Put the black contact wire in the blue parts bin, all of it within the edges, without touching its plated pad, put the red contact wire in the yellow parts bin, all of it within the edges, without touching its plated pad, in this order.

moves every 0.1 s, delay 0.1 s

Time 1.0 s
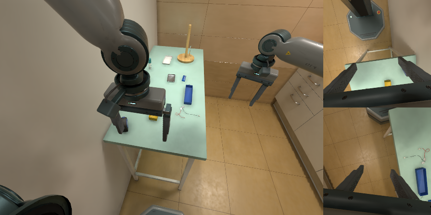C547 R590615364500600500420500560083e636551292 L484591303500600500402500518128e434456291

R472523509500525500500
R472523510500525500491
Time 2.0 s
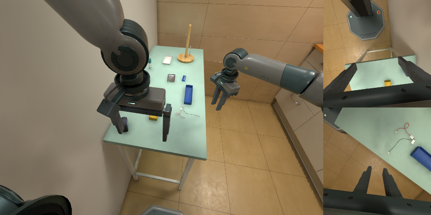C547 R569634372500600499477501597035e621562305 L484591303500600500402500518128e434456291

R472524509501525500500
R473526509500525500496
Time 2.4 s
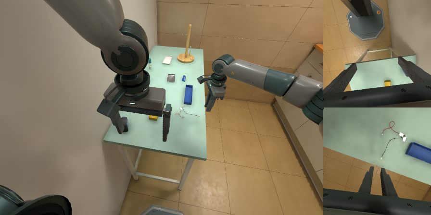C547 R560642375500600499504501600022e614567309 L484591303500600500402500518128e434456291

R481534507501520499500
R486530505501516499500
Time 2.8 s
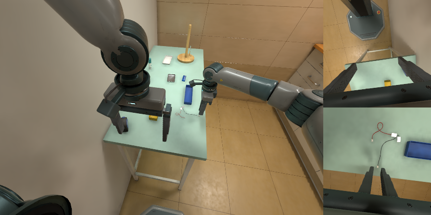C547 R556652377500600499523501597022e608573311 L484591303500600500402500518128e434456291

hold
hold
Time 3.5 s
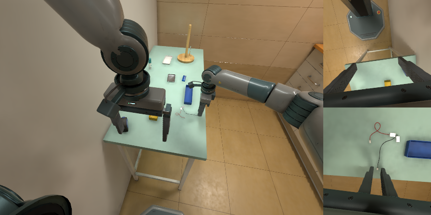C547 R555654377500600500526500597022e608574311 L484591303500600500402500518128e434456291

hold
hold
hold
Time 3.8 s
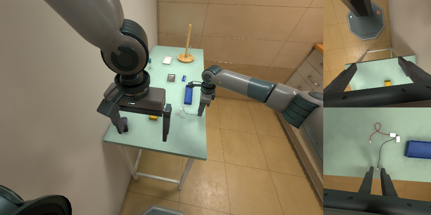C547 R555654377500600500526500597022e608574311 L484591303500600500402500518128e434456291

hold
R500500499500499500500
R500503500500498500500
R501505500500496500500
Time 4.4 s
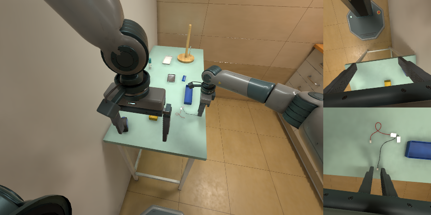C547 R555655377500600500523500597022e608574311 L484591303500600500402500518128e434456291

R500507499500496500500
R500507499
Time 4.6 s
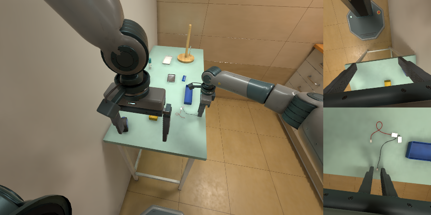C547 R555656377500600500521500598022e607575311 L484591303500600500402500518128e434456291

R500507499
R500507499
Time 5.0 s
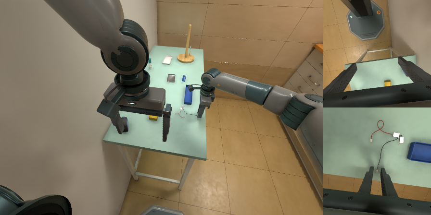C547 R555658377500600499519501598022e607576311 L484591303500600500402500518128e434456291

R500507499
R500507499
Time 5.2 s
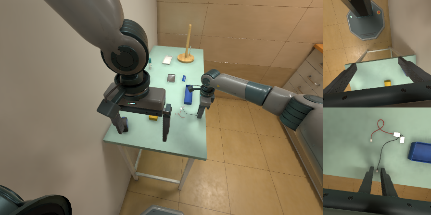C547 R555660377500600499519501598022e607577311 L484591303500600500402500518128e434456291

R500499499
hold
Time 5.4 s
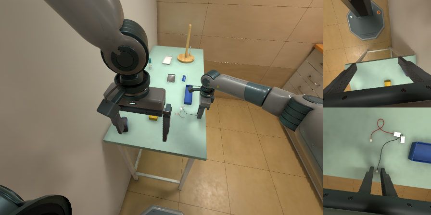C547 R555660377500600500519500598021e607577311 L484591303500600500402500518128e434456291

hold
hold
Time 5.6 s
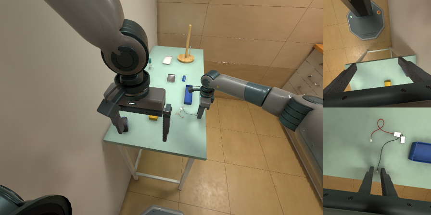C547 R556660378500600500519500598021e607577311 L484591303500600500402500518128e434456291

hold
hold
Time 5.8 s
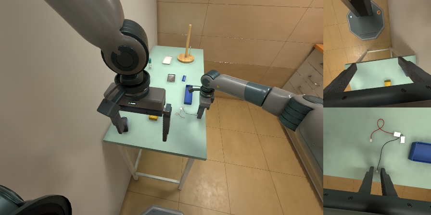C547 R555660377500600500519500598022e607577311 L484591303500600500402500518128e434456291

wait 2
R500498499501500500478
hold
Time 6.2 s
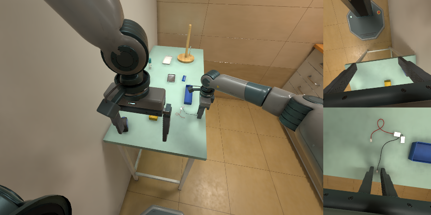C547 R555660377500600500519500598017e607577311 L484591303500600500402500518128e434456291

hold
hold
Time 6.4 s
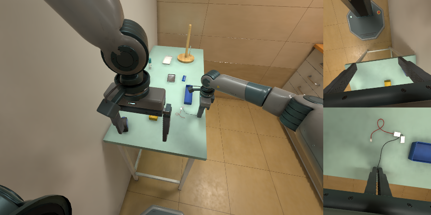C547 R556660377500600500519500598005e607577311 L484591303500600499402500518128e434456291

hold
hold
R499492499
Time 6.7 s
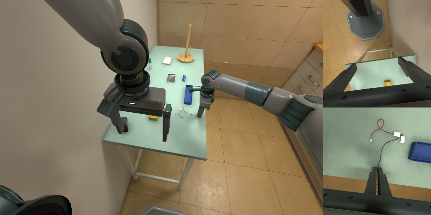C547 R556660377500600500519500598005e607577311 L484591303500600500402500518128e434456291

R499483499499501499500
R497468502499505499500
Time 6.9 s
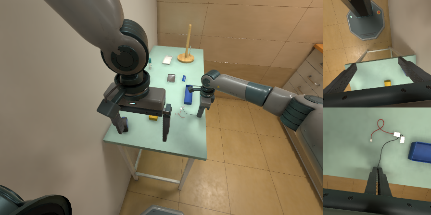C547 R556658377500600500519500598005e607576311 L484591303500600499402500518128e434456291

R495457505499510500500
R492449509500515500500
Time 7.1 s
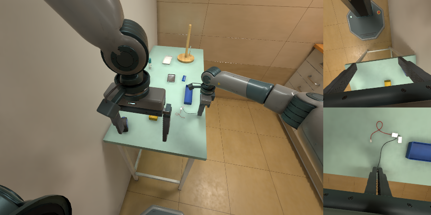C547 R555652378500600500523500597005e607573312 L484591303500600499402500518128e434456291

R491446512500520500500
R490446514500523500500
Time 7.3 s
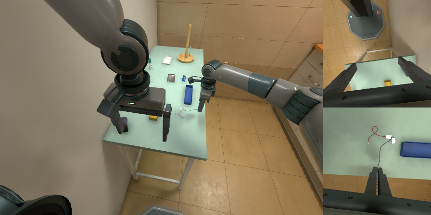C547 R554644380500600500532500595005e606569313 L484591303500600500402500518128e434456291

R489446514500524500500
R489447515500524500500
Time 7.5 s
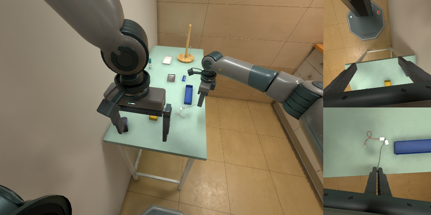C547 R552636383500600500545500589005e604565315 L484591303500600500402500518128e434456291

R490450516501524500500
R491455519502524500500
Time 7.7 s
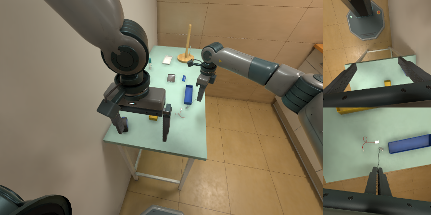C547 R551628385500600500556500583005e601560317 L484591303500600500402500518128e434456291

R492461522503524500500
R493470524504524500500
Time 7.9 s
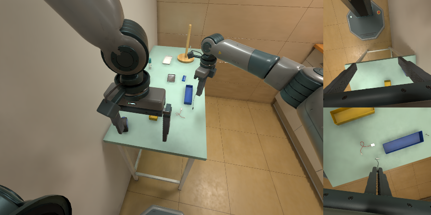C547 R549621388500600501567499575005e599557318 L484591303500600500402500518128e434456291

R494476527506524501500
R496482530508523501500
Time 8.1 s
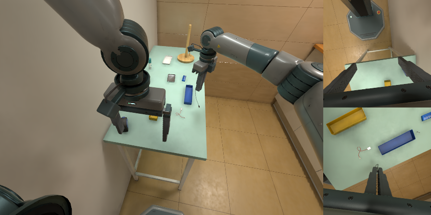C547 R548617393500600503576498565005e595554320 L484591303500600500402500518128e434456291

R497487532509523502500
R498492534510523503500
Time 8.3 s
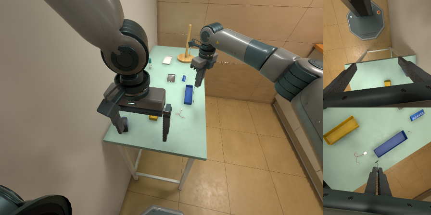C547 R550617401500600508583496555005e595555324 L487593306500600500402500518128e437458294

R498496535510522503500
R498498536510522504500
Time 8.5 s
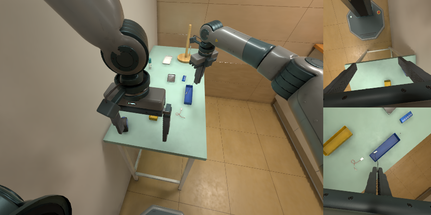C547 R549616408499599514591495542005e593555325 L487593306500600500402500518128e437458294

R499499537511522504500
R499500537511522505500
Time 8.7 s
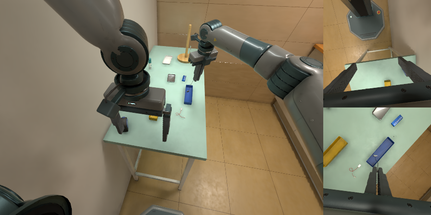C547 R547614411499598519595495530005e588553322 L484591303500600500402500518128e434456290

R499500537511522505500
R499499537511522506500
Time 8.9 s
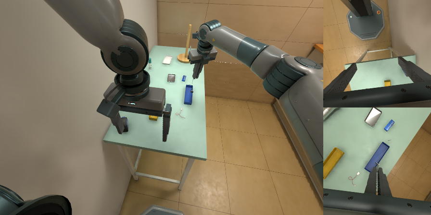C547 R549616419498597523598497521005e587555326 L487593306500600500402500518128e437458294

R499499537511522507500
R499499537511521507500
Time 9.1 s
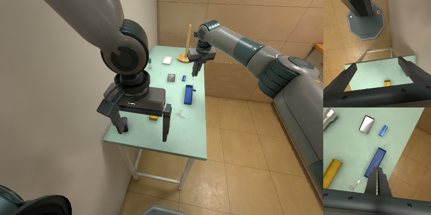C547 R549617425498596529600499509005e584556327 L487593306500600500402500518128e437458294

R499500536510520508500
R499499532509518507500
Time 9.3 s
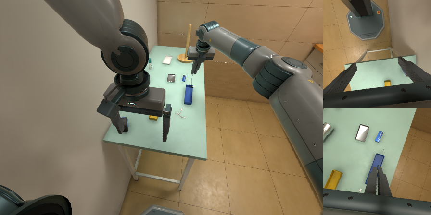C547 R549617432497594535600505495005e580556328 L487593306500600500402500518128e437458294

R500499526508515506500
R500499516506510504500
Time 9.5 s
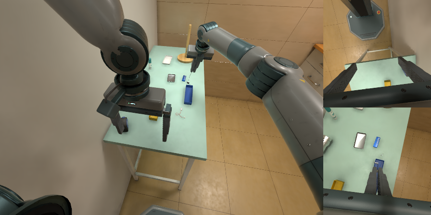C547 R548617437497592539599508487005e576557329 L487593306500600500402500518128e437458293

hold
hold
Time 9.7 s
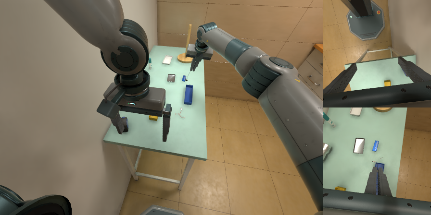C547 R548617438497591541598510485005e575557329 L487593306500600500402500518128e437458293

R501499499501501500500
hold
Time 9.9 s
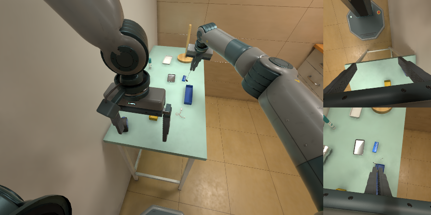C547 R549617438497591541598510484005e575557329 L487593306500600500402500518128e437458293

R500499498
hold
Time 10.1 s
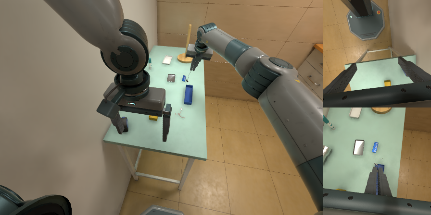C547 R548617438498591541598510484005e575557329 L487593306500600500402500518128e437458294

hold
hold
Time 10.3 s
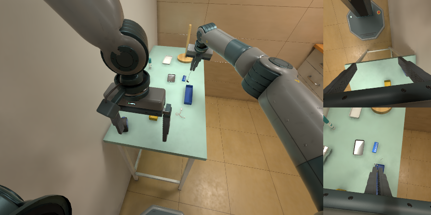C547 R548617438498591541598510484005e575557329 L487593306500600499402500518128e437458294

hold
hold
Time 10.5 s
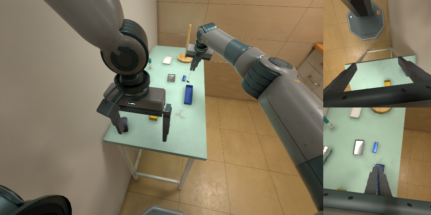C547 R548617438498591541598510484005e575557329 L487593306500600499402500518128e437458294

hold
hold
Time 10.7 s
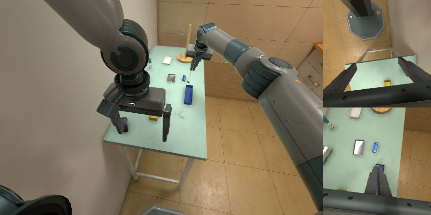C547 R548617438498591541598510484005e575557329 L487593306500600499402500518128e437458294

hold
hold
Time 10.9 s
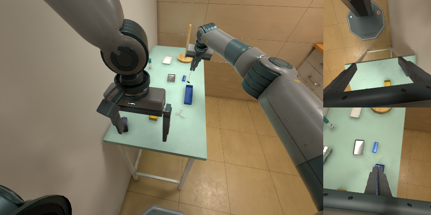C547 R548617438498591541598510484005e575557329 L487593306500600499402500518128e437458294

hold
hold
